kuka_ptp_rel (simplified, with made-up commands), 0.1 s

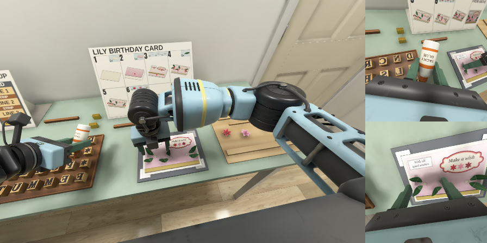R joints 109 8 -90 92 -100 88 -99, 461 39 39, 2 2 -100, 5 -100 -2, 75. L joints 96 78 -79 136 46 -47 47, 487 261 110, 67 -33 -66, -43 -90 1, 33. Torso joints 385. Base. Head -10 49. Camera 199 -14 478, 64 -12 -76, -18 -98 0

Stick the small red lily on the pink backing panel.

L: GRIP(23.4)
